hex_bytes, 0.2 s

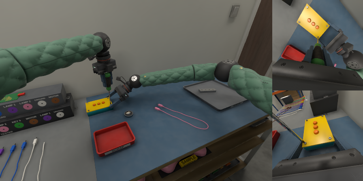R -184 454 644, -81 47 -35, -39 1 92, 100. L -164 304 601, 0 100 0, 66 0 75, 29. Base. Camera 487, -2 51 86, 100 4 0

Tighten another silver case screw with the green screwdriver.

8008008008008008003338058317FC8047FA2ACE7B800800800
